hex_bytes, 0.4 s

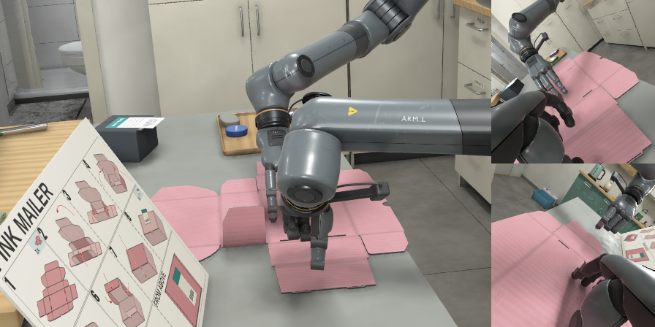R 41 527 1207, -1 100 -5, 6 -5 -100, 96, tips 16 -18 119, 29 106 123, 6 107 124, -18 107 121. L 65 496 948, -1 99 12, 4 12 -99, 25, tips 17 -17 108, 27 -75 109, 6 -44 75, -13 -40 66. Base. Camera 1321, -2 35 94, 100 7 0

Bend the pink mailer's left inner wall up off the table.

8008008008008008000008008008008008008008008008008008008008B08F68E77F0803800BBB800800800800800800800800800800800800800800800
